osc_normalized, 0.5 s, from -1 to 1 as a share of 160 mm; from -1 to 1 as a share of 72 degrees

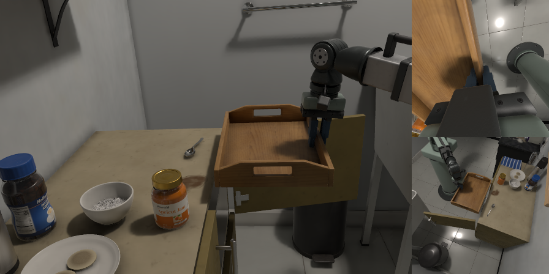R 501 -414 865, 9 0 -100, -100 -1 -9, 16. Camera 641 458 1277, 15 -90 -41, -99 -12 -8

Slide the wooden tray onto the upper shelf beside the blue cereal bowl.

[-0.127, 0.009, -0.583, 0.000, 0.000, 0.000, 1.00]
